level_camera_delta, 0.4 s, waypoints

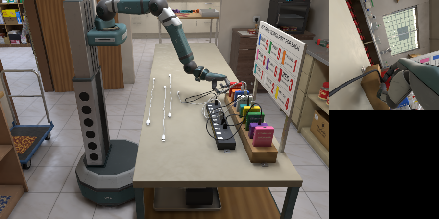R 316 582 1329, 37 75 -54, 90 -43 3, 0, tips 17 35 106, 19 55 108, 7 44 68. Base. Camera 639, -1 45 89, 100 1 0

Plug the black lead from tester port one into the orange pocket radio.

R503501499500500500501t500502499i500497499m500500500 B500500500
